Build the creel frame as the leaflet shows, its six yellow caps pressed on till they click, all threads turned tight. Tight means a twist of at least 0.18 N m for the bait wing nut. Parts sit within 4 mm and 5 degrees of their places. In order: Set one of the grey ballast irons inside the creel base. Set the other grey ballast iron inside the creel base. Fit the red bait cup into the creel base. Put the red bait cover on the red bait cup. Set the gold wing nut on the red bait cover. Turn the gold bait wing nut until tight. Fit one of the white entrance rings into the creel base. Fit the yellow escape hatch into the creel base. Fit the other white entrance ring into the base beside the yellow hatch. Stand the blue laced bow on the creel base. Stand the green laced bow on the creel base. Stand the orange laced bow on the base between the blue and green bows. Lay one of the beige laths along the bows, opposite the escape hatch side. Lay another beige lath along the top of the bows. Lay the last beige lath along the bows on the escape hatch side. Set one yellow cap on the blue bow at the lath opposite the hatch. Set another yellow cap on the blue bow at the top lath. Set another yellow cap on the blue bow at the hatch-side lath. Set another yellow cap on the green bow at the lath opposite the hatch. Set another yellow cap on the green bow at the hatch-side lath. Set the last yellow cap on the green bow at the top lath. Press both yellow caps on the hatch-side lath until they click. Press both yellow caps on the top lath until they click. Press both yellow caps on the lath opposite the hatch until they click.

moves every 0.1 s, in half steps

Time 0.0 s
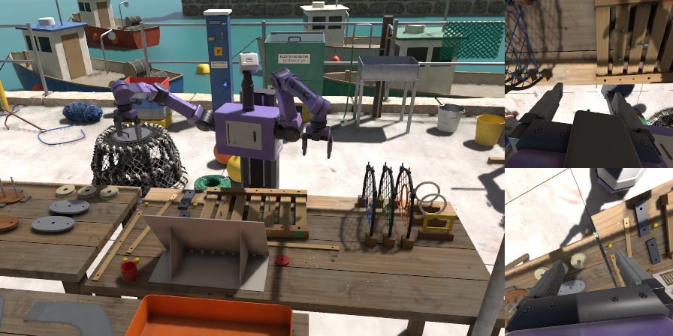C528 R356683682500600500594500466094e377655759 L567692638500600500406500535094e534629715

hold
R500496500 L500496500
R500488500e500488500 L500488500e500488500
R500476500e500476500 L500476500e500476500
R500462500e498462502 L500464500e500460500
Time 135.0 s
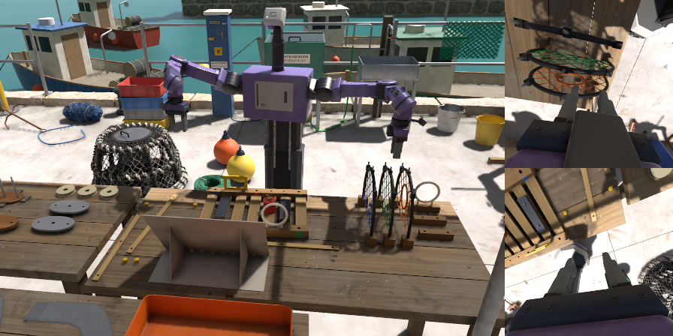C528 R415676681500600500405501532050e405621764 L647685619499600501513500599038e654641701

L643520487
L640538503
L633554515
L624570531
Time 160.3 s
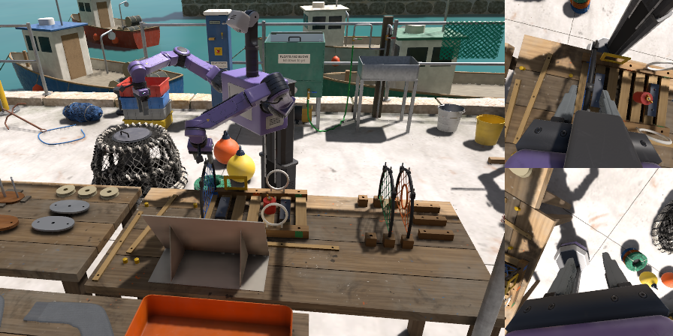C528 R360676742500600500443500582050e402621815 L448690629504586550600501490045e521610620

L498478489
L499490494
hold
hold
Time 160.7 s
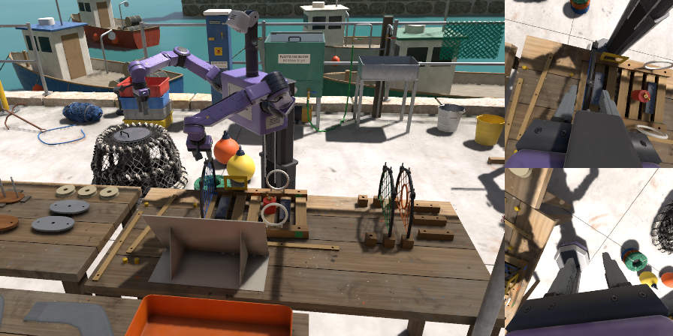C528 R360676742500600500443500582050e402621815 L447687628505586550599501490045e521609620

hold
hold
B501500506
B504500516
B508500530
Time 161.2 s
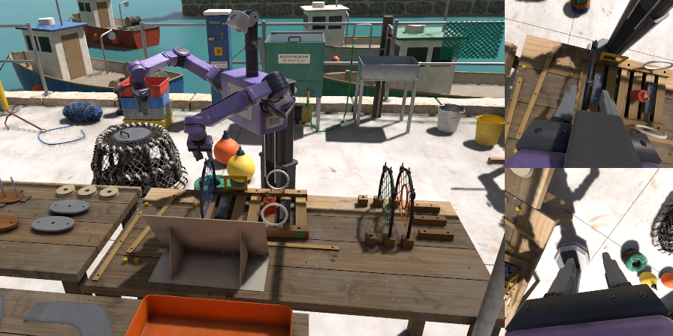C528 R359676741500600499442501581050e401621813 L448686627504587550600501491045e522609620

R499500494 B512500543
L501502496 B515501556
L502502494 B518501567
R501500496 B520502577
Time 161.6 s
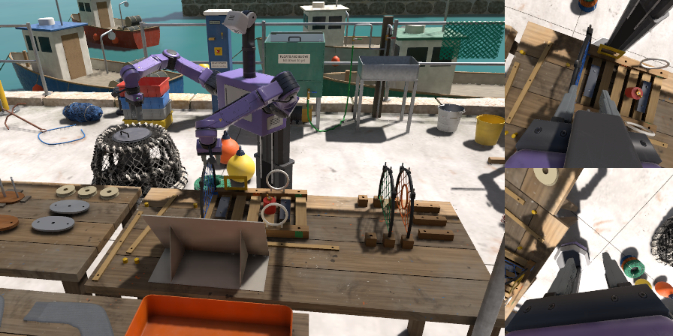C528 R356676718500600500432501574050e388621796 L459687617498586550600500503045e532609619

L504500498 B522502584
B523503590
R503498497 B525503593
B526503595
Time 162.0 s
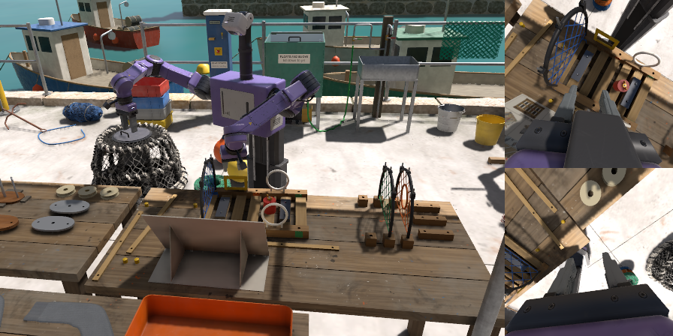C528 R358676679500600500418501557050e372621762 L481687603487586548597501525045e552609621

L502500499 B526503594
B525503592
B523503587
B522503579
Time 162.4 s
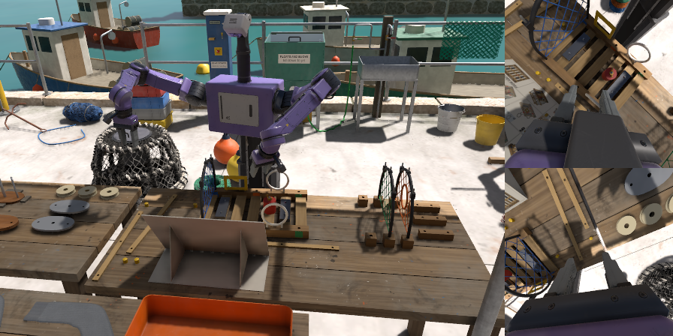C528 R370676638501600500407500536050e364621722 L507687593476586544588500547045e572609628

B520503570
R499500503 B517502560
L498500501 B514502549
R497500503 B511502536
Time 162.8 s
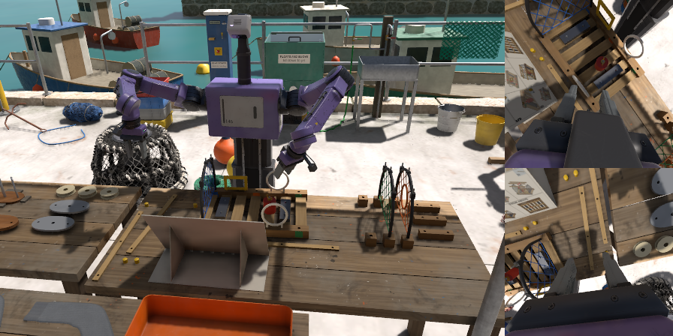C528 R385676610500600500402500519050e364621692 L527687590468586539579501562045e585609636

R497498505 L496498503 B508502523
B503502510
R497500505 L494498501
R497500506
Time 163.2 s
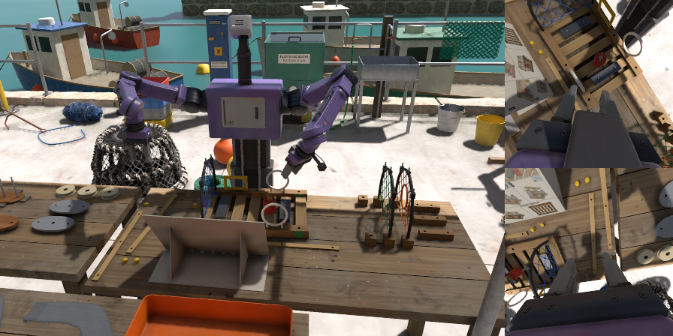C528 R389676604500600500401500515050e365621685 L532687590467586538576501565045e588609638

hold
hold
hold
hold
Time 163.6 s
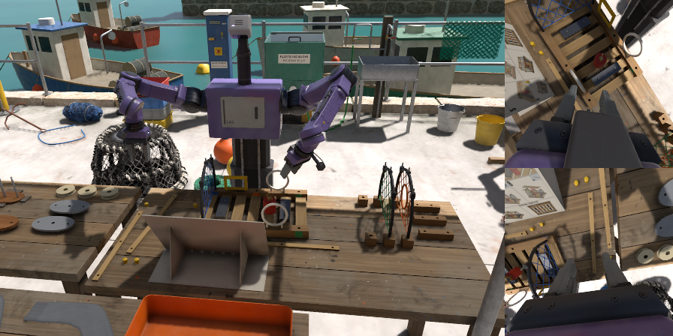C528 R389676605500600500401500515050e365621686 L532687590467586538576501565045e588609638

L500500502
hold
hold
hold
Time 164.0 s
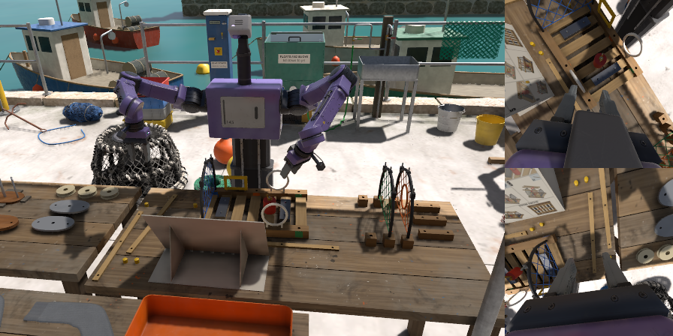C528 R388676605500600500401500515050e365621686 L532687590467586538576501565045e588609638

hold
L541498502502510502500 B500500500
L583496504502520502500
L622494505505528503500
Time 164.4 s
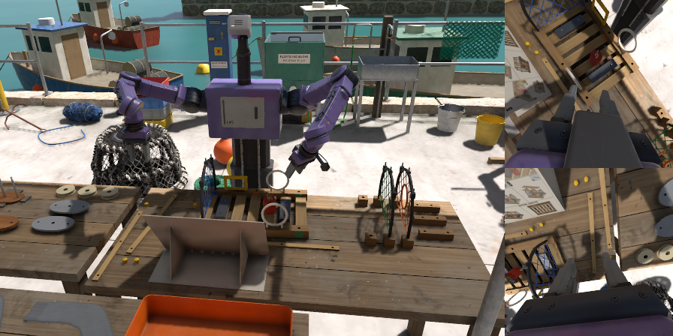C528 R388676605501600500401501515050e365621686 L539686590469586540580501560045e590610638

L636494505507532503500
L642494504507534503500
L642494504507534503500
L640494506507534503500
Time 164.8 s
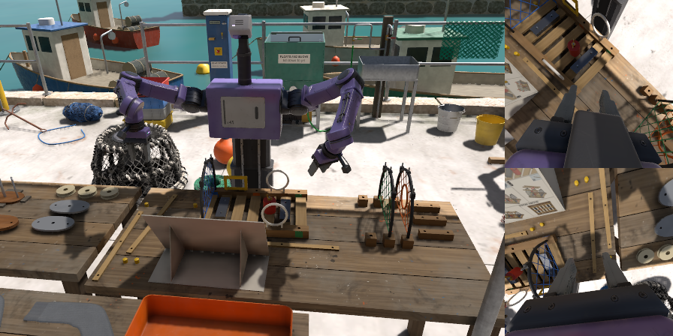C528 R389676605500600500401500515050e365621686 L562685591475584548589501545045e596614641

L642494506506534501500
L642494506508536501500
L644494506508536501500
L644494504508536501500
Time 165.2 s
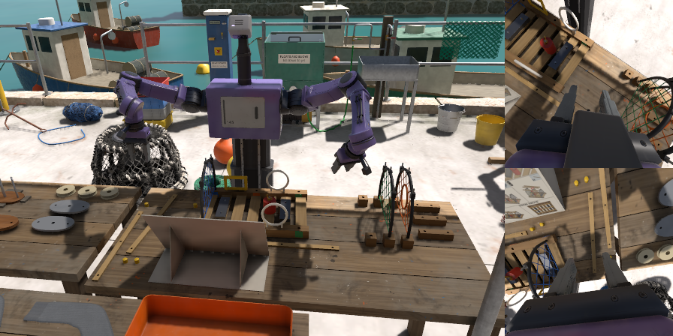C528 R389676605500600500401500515050e365621686 L585684592484582556596501527045e599617642

L644494504506534501500
L644492504506534499500
L644492506508534499500
L644492506508536499500
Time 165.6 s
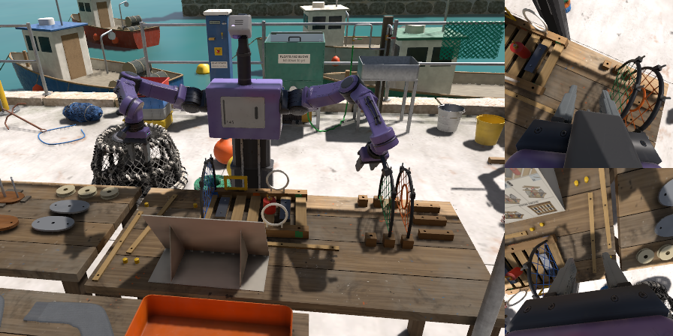C528 R389676605500600500401500515050e365621686 L608683592494579561600501509045e600621640

L642494506508536499500e486524474
L638498506506534497500
L627504512506530497500
L596518523504522497500
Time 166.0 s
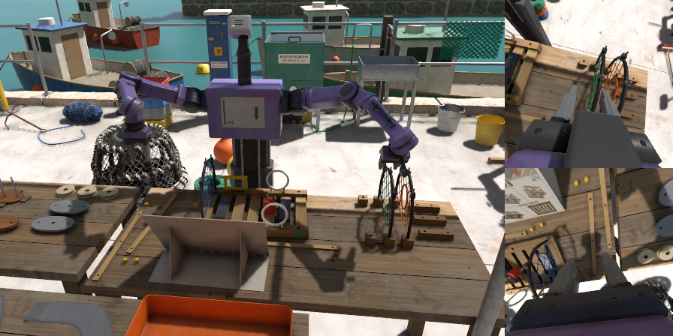C528 R388676605500600500401501515050e365621686 L630683594505577563600501491045e599626637

L561530530504514497500
L530528524
L510518515
L501506504500502500500
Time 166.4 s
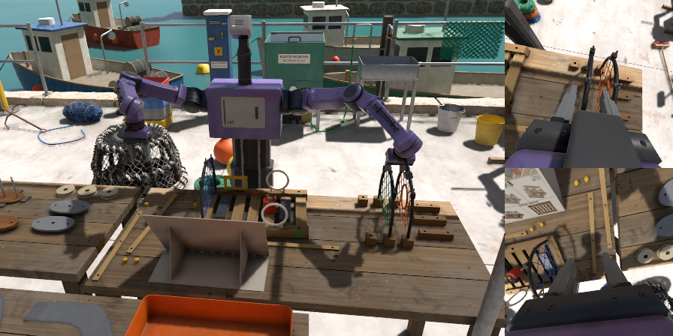C528 R389676605500600500401500515050e365621686 L636687597509576564599500486045e602628639

hold
hold
hold
L504518516
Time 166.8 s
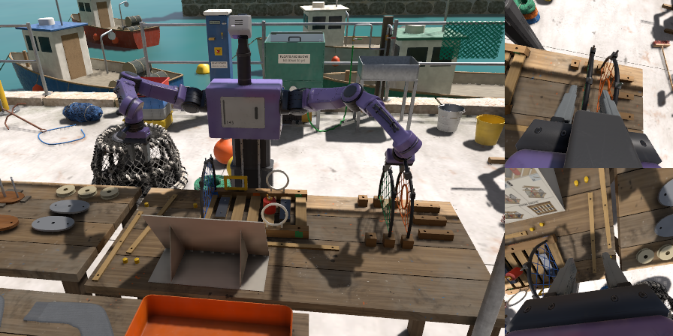C528 R389676605500600500401500515050e365621686 L635687597509576564599500486045e603628639

L507536531
L507552546
L507556548
L505554546
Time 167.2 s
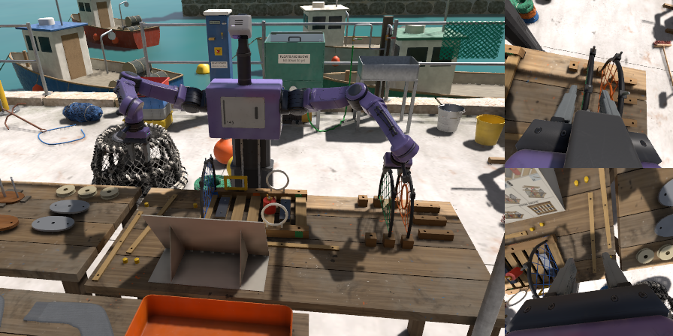C528 R389676605500600500401500515050e365621686 L636695604509576564599500486045e608630645

L504548540498500500500
L502532528
hold
hold
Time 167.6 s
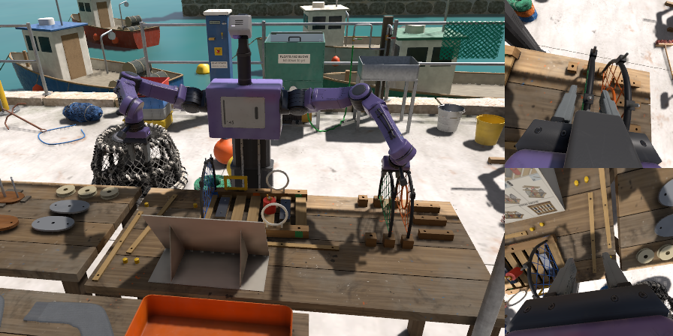C528 R389676605500600500401500515050e365621686 L637701608509577563599500486045e612632651

hold
hold
L500502500500500500460
L500502500500500500460
L500500500500500500464
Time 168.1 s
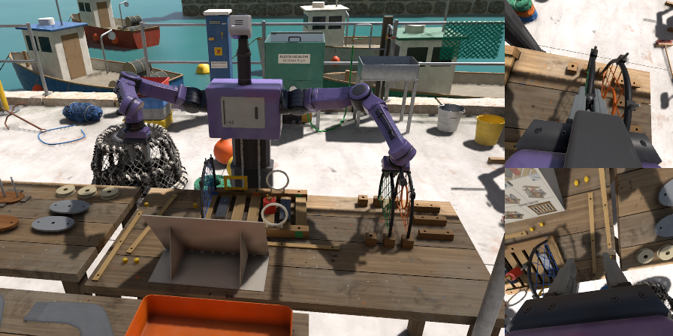C528 R389676605500600500401500515050e365621686 L637701608509577563599500486016e612632651

hold
L500482502
L500450502
L500420502
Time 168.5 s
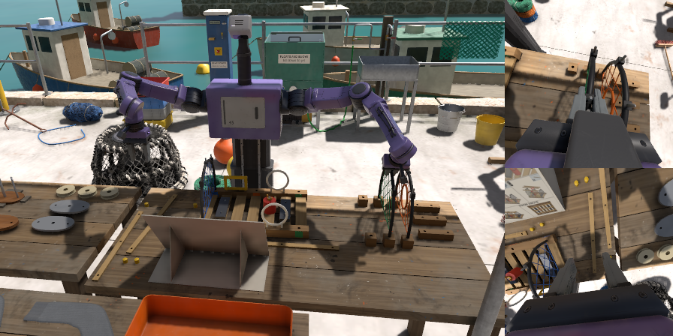C528 R389676605500600500401500515050e365621686 L637697608509577563599500486016e612631651

L498400500
L484406504
L457426508
L425454515502498498500e485440520
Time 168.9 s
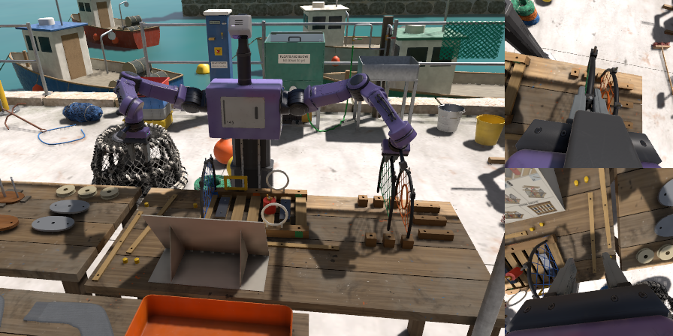C528 R389676605500600500401500515050e365621686 L633683609509577563599500486016e611623654

L394478521e485442524
L372492526
L363500530
L359502530500498502500
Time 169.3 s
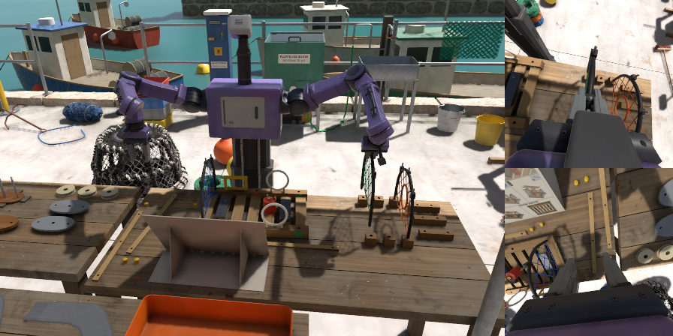C528 R389676605500600500401500515050e365621686 L613681613510577563599499486016e609614658

L359504528
L359504528500496502500
L359504528
L359504528e480482491
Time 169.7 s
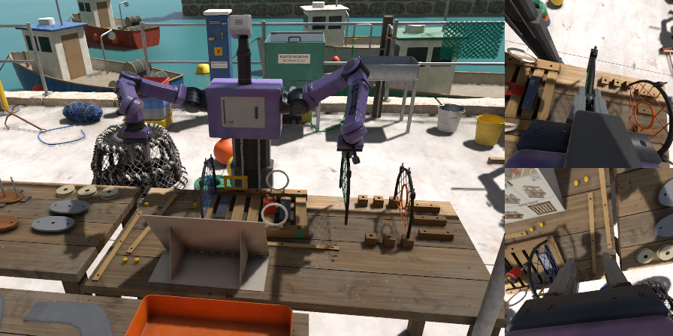C528 R389676605500600500401500515050e365621686 L591681618509577564599499488016e605608658

L357502529e482488484
L357502529
L359502528500498502500
L361504528
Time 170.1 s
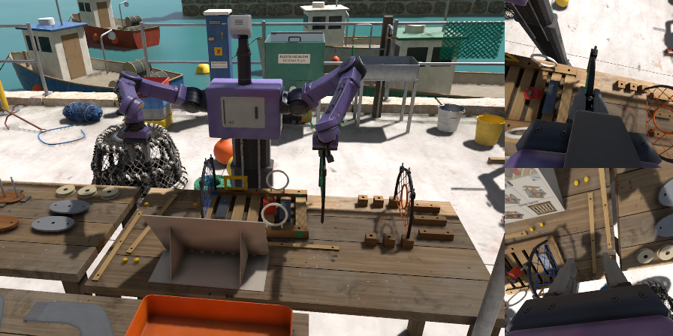C528 R389676605500600500401500515050e365621686 L568682622508577564599499488016e601605655

L363506528
L380516523
L414532518500498500500
L449538511
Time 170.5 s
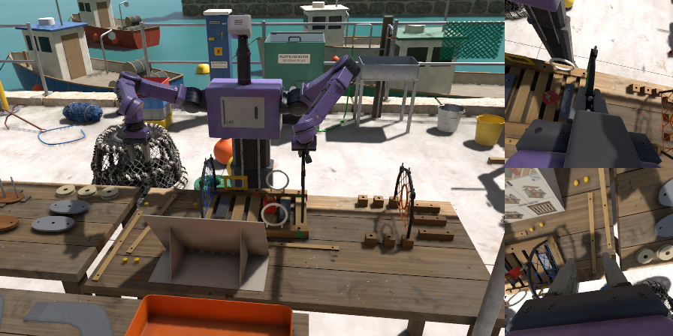C528 R388676605500600500401500515050e365621686 L550685626508577564599499488016e593603648

hold
L494514501498498502500
hold
hold
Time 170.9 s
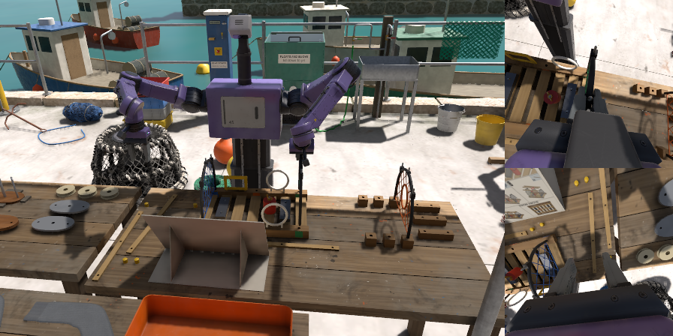C528 R389676605500600500401500515050e365621686 L548687626507577563599500490016e593604646

hold
L496502499
L495504497
L495510497502502500500
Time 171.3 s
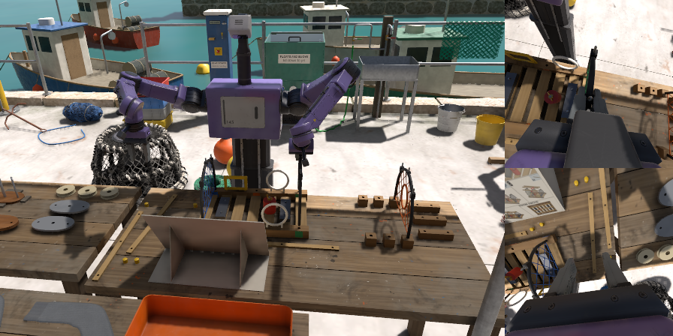C528 R389676605500600500401500515050e365621686 L548688626507577563599500489016e593604646

L498516498
L500524500
L500530500
L500532502
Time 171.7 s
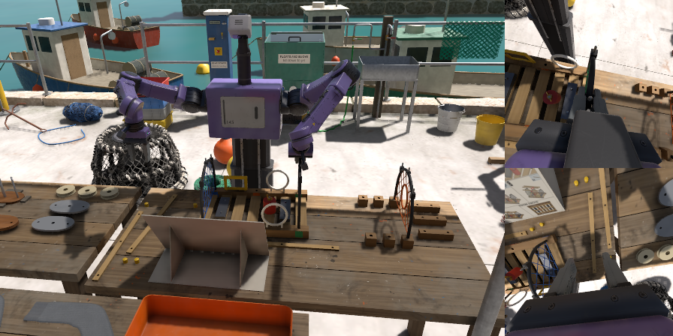C528 R389676605500600500401500515050e365621686 L548692626508577564599499489016e592606644

L500534502
L500534502
L500534500
L500528500
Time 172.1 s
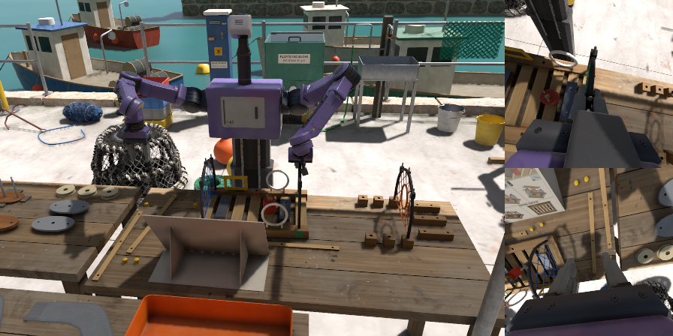C528 R389676605500600500401500515050e365621686 L548697626508577564599499489016e592608641

L500520500
hold
hold
hold
L500502500500500500528
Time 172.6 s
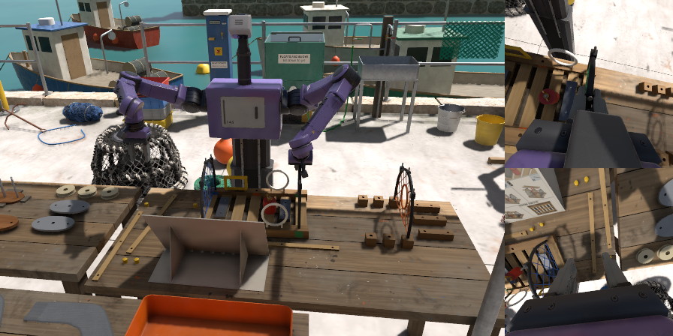C528 R389676605500600500401500515050e365621686 L548699626508577564599499489016e592610640

hold
hold
hold
L499488492
